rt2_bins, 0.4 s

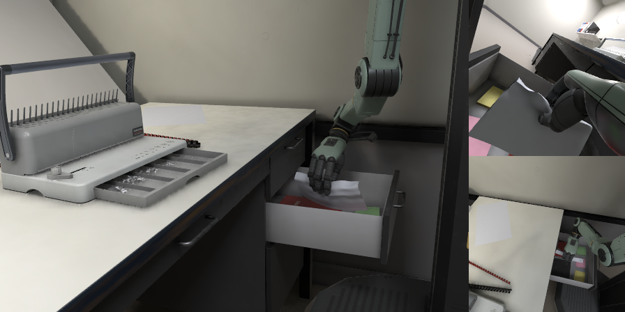R 246 -167 124, 6 26 -96, 22 94 27, 12, tips 19 39 148, 27 70 150, 5 71 150, -16 66 146. Camera -13 1172 619, 37 -89 -27, -92 -38 -3

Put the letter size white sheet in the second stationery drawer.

0 128 128 144 128 128 128 230 128 128 128 128 128 128 128 128 128 128 128 128
